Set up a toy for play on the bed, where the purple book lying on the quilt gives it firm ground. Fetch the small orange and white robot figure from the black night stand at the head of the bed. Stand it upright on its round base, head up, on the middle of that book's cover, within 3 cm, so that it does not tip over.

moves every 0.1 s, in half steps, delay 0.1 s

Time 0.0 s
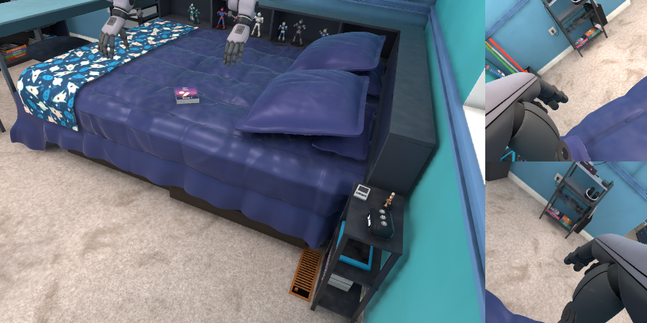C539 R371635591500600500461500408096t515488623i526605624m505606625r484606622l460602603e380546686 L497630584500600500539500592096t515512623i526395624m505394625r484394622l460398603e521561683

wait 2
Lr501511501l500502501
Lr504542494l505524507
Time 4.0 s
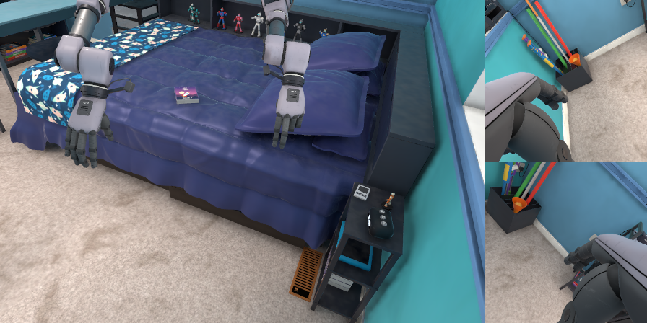C539 R414635414500600500488500401096t515488623i526605624m505606625r484606622l460602603e396546510 L537630442500600500512500599096t515512623i526395624m505394625r489460567l473463560e532561546

B533510508
B528508508
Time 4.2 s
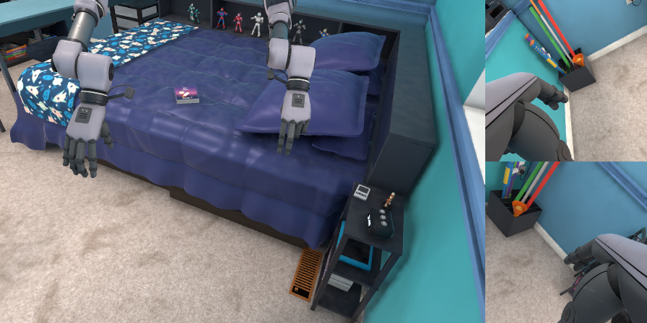C539 R417635406500600500489500401096t515488623i526605624m505606625r484606622l460602603e398546501 L539630435500600500511500599096t515512623i526395624m505394625r489460567l473463560e533561538

B521506506
B514504504
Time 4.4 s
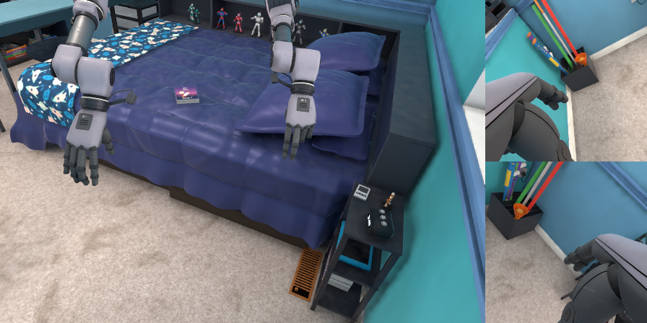C539 R420635399500600500490500400096t515488623i526605624m505606625r484606622l460602603e400546494 L542630430500600500510500599096t515512623i526395624m505394625r489460567l473463560e534561533

B508502502
hold
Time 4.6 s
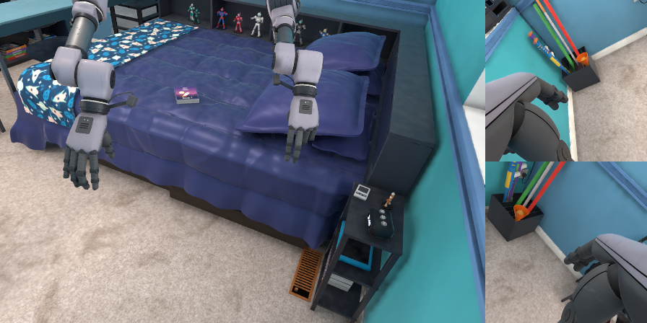C539 R421635397500600500491500400096t515488623i526605624m505606625r484606622l460602603e401546490 L543630428500600500510500600096t515512623i526395624m505394625r489460567l473463560e535561530

hold
hold
